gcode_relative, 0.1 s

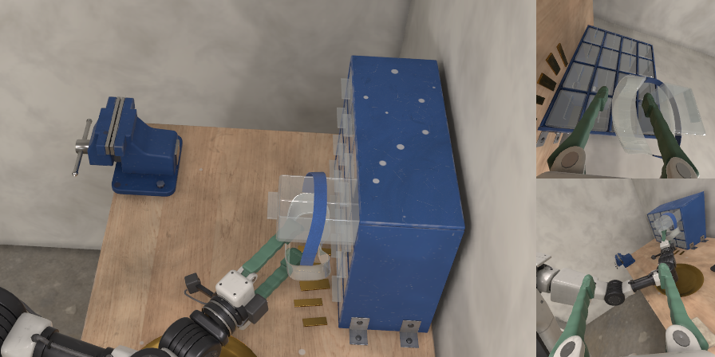R 423 -11 1237, 21 96 -18, 90 -26 -34, 124. L 786 409 1040, 62 77 12, -14 -4 99, 68. Camera 726 -414 2100, 1 68 -74, 100 4 4

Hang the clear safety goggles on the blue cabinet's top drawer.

T2 G91 G1 X-2.0 Y-1.0 Z-0.6
